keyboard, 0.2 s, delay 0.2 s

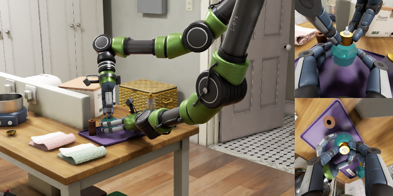R -145 454 1520, 0 100 1, -15 -1 99, 21, tips 0 -19 145, 12 19 147, -12 18 147. L -142 499 1519, -83 24 51, 53 0 85, 55, tips 0 37 146, 12 -35 147, -12 -35 147. Base. Camera 532, 0 26 97, 100 1 0

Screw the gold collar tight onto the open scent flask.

R> e23 x18 thumb 0 -2 0 index 0 -1 0 middle 0 1 0 L> x15
